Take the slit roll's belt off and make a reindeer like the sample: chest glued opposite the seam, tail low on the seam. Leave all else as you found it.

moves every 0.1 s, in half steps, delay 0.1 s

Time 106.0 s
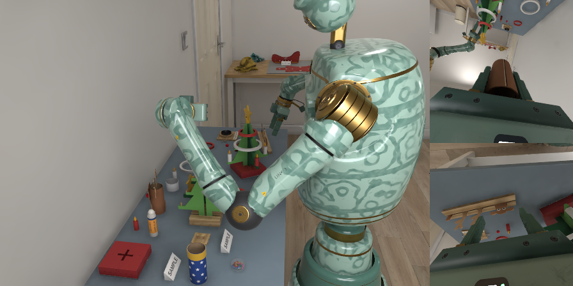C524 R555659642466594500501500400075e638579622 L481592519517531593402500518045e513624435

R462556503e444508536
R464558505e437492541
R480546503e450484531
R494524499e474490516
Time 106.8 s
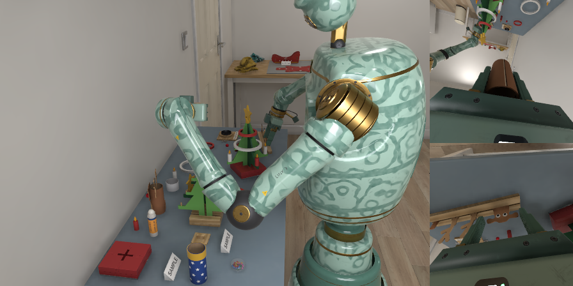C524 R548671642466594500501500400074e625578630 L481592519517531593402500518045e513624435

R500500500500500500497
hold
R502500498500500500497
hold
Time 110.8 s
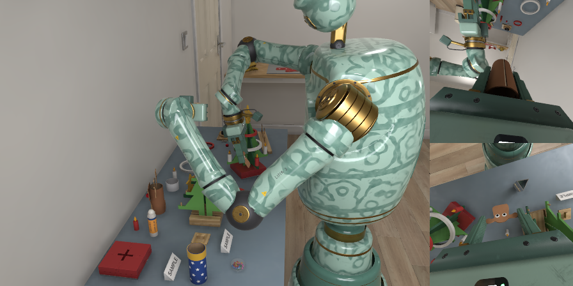C524 R519642539522597492480497402067e528563608 L481592519517531593402500518045e513624435

R502498500
hold
hold
R500500500 B496504506
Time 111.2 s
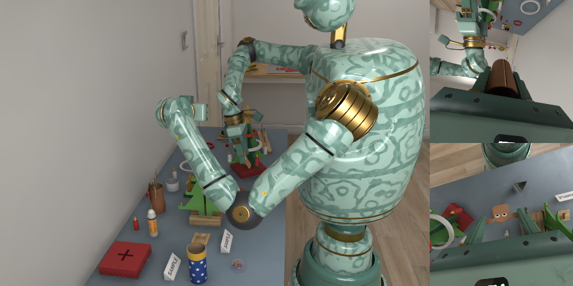C524 R519641539521597492480496402067e528563608 L481592519517531593402500518045e513624435

B489512516
B481521528
R505496493502500500500 B475527537
B470531543
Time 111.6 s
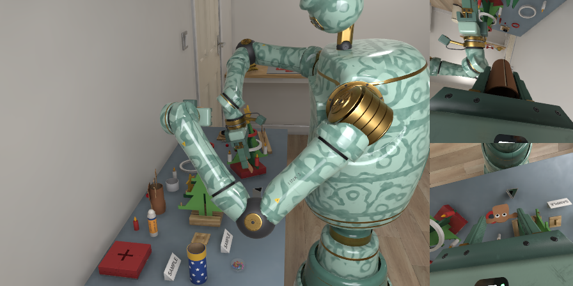C524 R522642525522597493487496401067e526563594 L485592502511531594401500511045e523624421

B467534547
B467535548
R502498498 B469533545
B472529540
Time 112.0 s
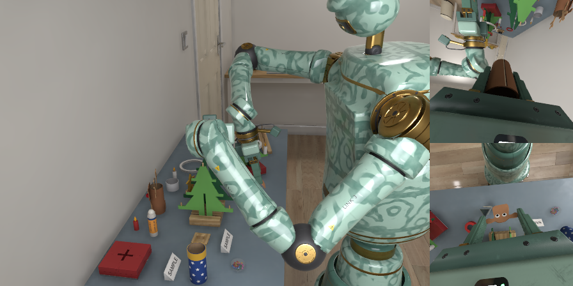C524 R530642498523597497500497400067e524563568 L497592471497531595400500497045e545624395

B479522531
B486515520
B494507509
hold
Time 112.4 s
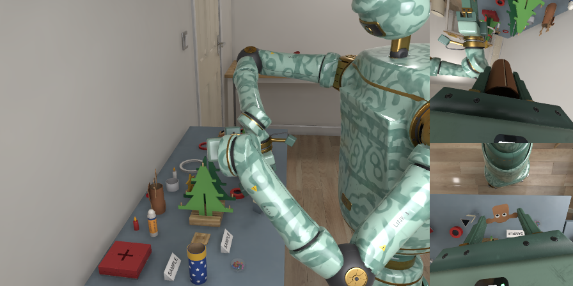C524 R536641486523597499507497400067e525563555 L505592456491531595400500491045e558624384

hold
hold
hold
hold
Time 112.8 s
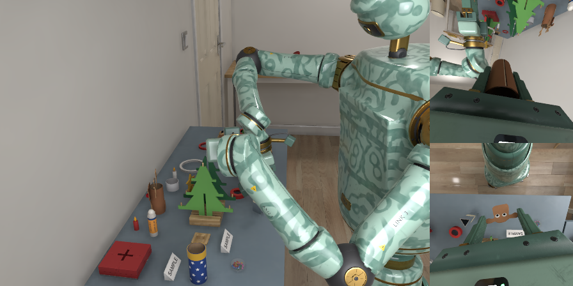C524 R535642487523597498507497400067e525563555 L504592457491531595400500491045e557624385

hold
hold
R502526502501502496500
R503558504503504492500
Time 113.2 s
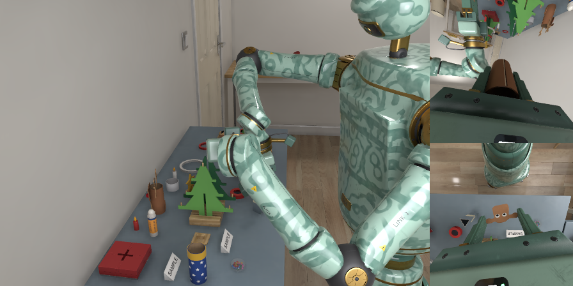C524 R535643487524597498506497400067e525564555 L504592457491531595400500491045e557624385

R503584506502504488500
R503596506502504488500
R505600505504506485500
R501594504504506487500
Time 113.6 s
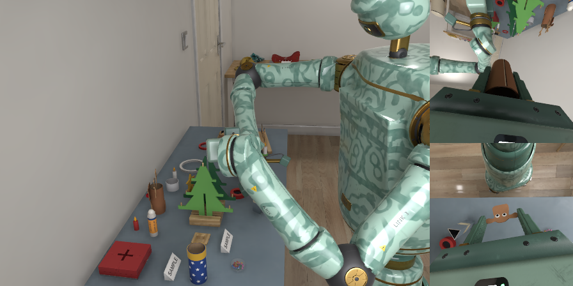C524 R536662487534594500503499400067e524578552 L504592457491531595400500491045e557624385

R490576503503504492500
R480556503
R476538501
R474528500
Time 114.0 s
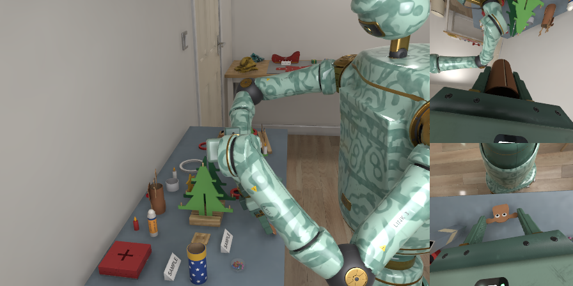C524 R532676488538593500501500400067e525587548 L504592457491531595400500491045e557624385

R476526499
R480526501
R488518500
hold
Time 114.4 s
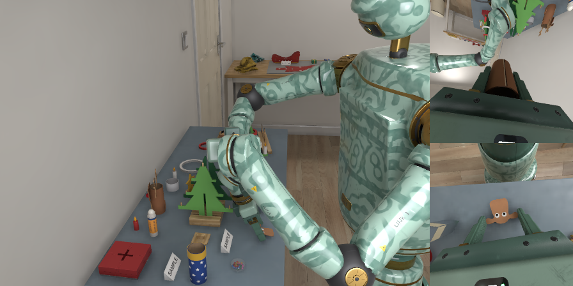C524 R528680488538593500501500400067e525590546 L504592457491531595400500491045e557624385

hold
hold
R500500500500500500510
hold
hold
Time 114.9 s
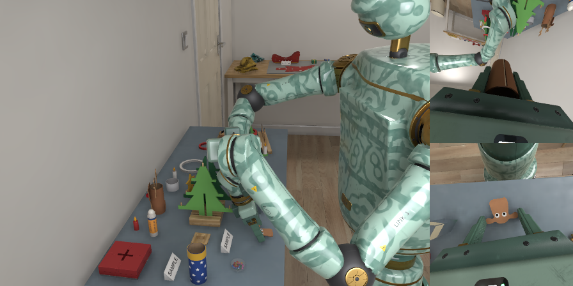C524 R528680488538593500501499400077e525591546 L504592457491531595400500491045e557624385

hold
R502498500
R502486500501500504500
R502474500501500510500
R504474501501500522500
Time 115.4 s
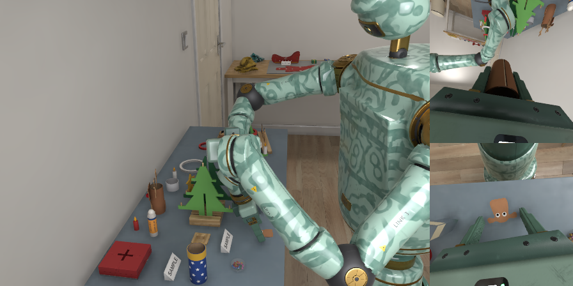C524 R528679488536593500501500400077e525590547 L504592457491531595400500491045e557624385

R506478501501500534500
R506478499499500538500
R506478499497500539500
R504484499498500531500
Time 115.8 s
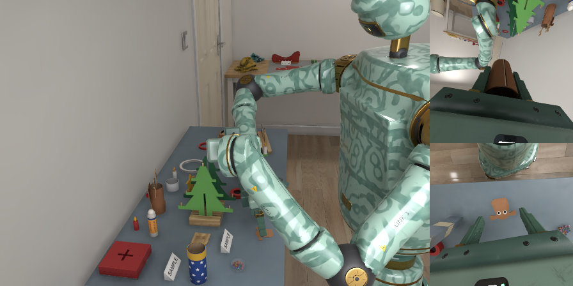C524 R529674488509600500501500400077e524582550 L504592457491531595400500491045e557624385

R504488499499500520500
R502494498499500510500
hold
hold
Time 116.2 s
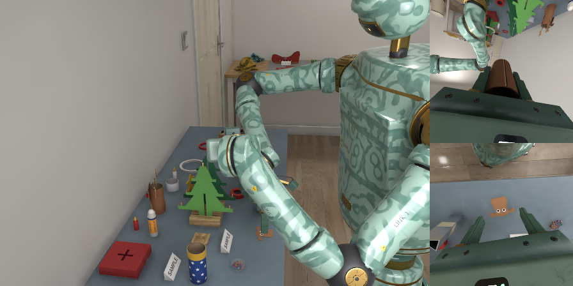C524 R530672488500600500501500400077e524581550 L504592457491531595400500491045e557624385

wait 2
R500454500500492500497
R500410500500484500500
R500390500500480500497
R502398500502482500500
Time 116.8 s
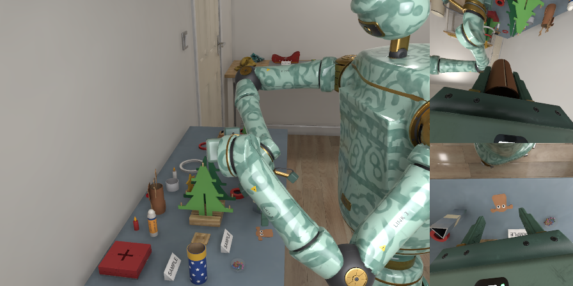C524 R529661488500600499508499400070e524571553 L504592457491531595400500491045e557624385

R502432500502488500497
hold
R500496500500498498497
hold
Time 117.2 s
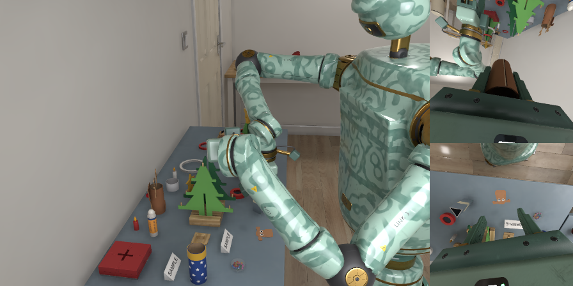C524 R530649488499600500515500401067e524564553 L504592457491531595400500491045e557624385

R500498500500500500497
hold
R502500500500500500497 B500497500
B500489500
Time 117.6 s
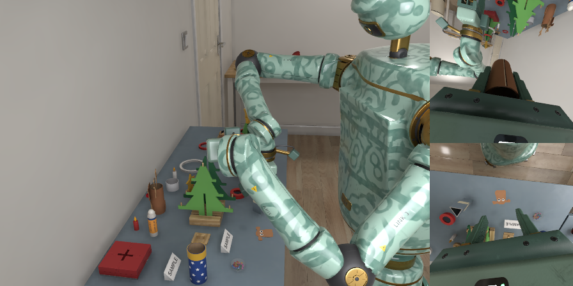C524 R530649488500600500515500401058e524564554 L504592457491531595400500491045e557624385

R500500502500500500497 B501477500
B502465500
R499500506500500500497 B502456500
B502449500
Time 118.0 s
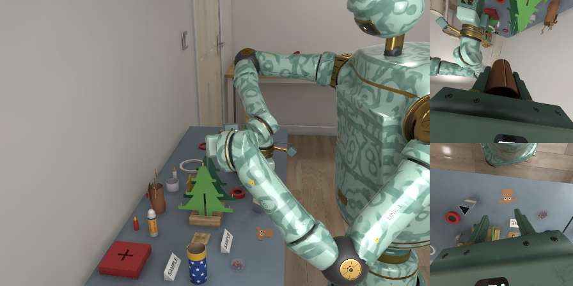C524 R528649498500600500515500401052e523564566 L503592468491531595400500491045e555624398

R502498500500500500497 B502443500
B502442500
R500500502498500500497 B502444500
B502449500
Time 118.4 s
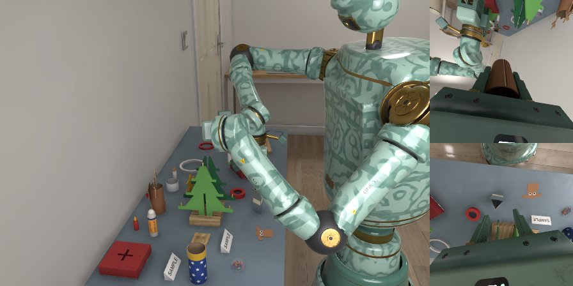C524 R525649522500600500515500401046e520564590 L500592491491531595400500491045e552624421

R502498498500500500497 B502455500
B502465500
R502498498500500500497 B501477500
B501489500
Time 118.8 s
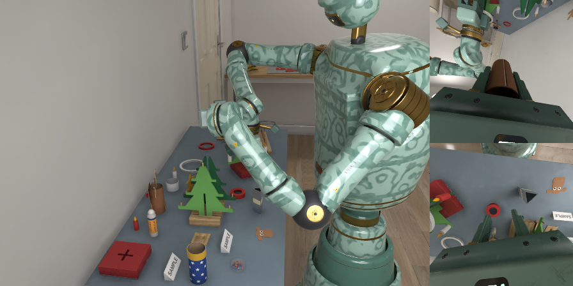C524 R523649540500600499515499401040e518565606 L497592509491531595400500491045e550624437

R501498496502500500497
R501500496
R500500498500500500497
hold
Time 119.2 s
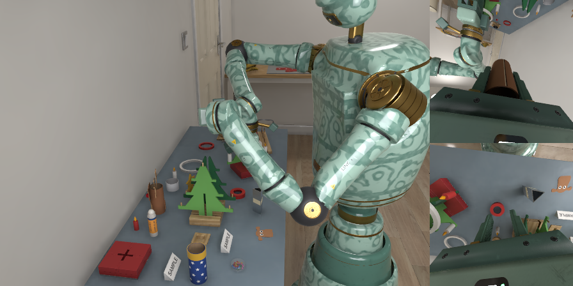C524 R523649540500600500515500401034e517565606 L497592509491531595400500491045e550624437

R500498502500500502497
hold
R502500500500500500497
hold
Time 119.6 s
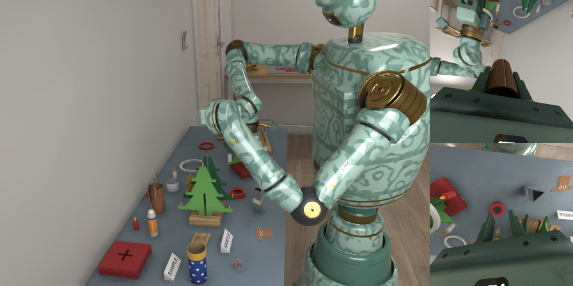C524 R522649540500600500515500401028e517564606 L497592510491531595400500491045e550624437

hold
hold
R485488522500496500500
R466474545500490500500
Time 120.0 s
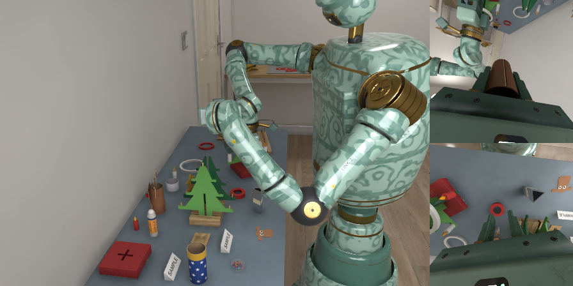C524 R522649541500600500516500401028e518564608 L497592510491531595400500491045e550624437

R449462568500486500500
R442458577500484500500
R440456579502484500500
R437454581502484500500
